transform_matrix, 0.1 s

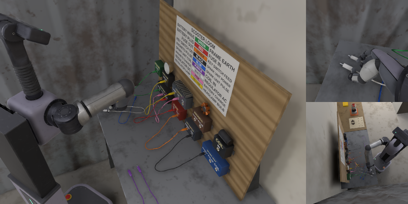R 481 41 23, -24 54 -81, 87 48 7, 12, tips 15 22 90, 15 57 91, 5 36 62, -8 34 56. Base. Camera -340 -833 1062, 64 41 -65, 54 -84 0
matrix: -0.425 0.873 -0.238 0.481 0.688 0.482 0.542 0.041 0.588 0.067 -0.806 0.023; gripper: 0.012; thumb: 0.015 0.022 0.090; index: 0.015 0.057 0.091; middle: 0.005 0.036 0.062; ring: -0.008 0.034 0.056
base: 0.000 0.000 0.000

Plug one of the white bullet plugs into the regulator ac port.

matrix: -0.420 0.877 -0.233 0.476 0.692 0.476 0.543 0.052 0.587 0.067 -0.807 0.001; thumb: 0.014 0.022 0.090; middle: 0.005 0.036 0.063
